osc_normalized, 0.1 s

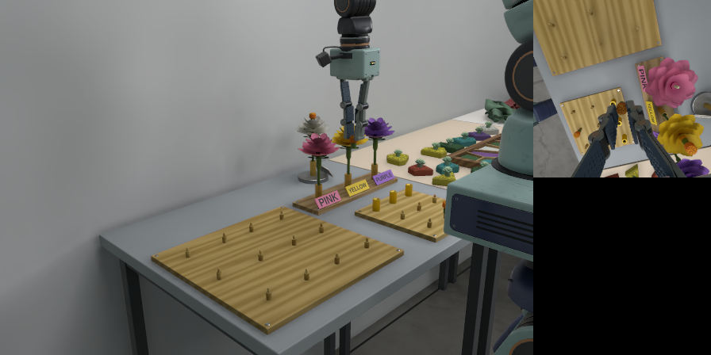R 470 -84 197, -1 0 -100, 100 0 -1, 17. Base. Camera -254 817 475, 71 -62 -32, -67 -75 -4

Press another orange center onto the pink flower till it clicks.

[0.127, 0.029, 0.044, 0.000, 0.000, 0.000, 0.88, 0.000, 0.000, 0.000]
